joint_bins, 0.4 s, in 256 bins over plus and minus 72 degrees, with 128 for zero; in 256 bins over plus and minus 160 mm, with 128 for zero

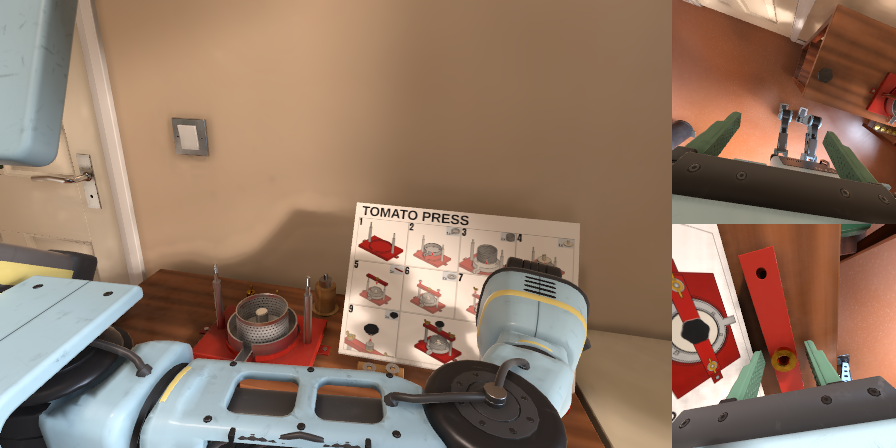R joints 125 94 -91 72 -89 89 -112, 370 -724 18, 0 1 -100, -100 -1 0, 54. L joints 164 40 -79 102 130 -115 75, 388 191 350, 0 0 -100, 0 -100 0, 110. Torso joints 277. Base. Camera -105 -489 484, 93 10 -36, 12 -99 4

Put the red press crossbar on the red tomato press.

128 128 128 128 128 127 128 125 128 128 128 128 128 128 128 255 128 128 128 128
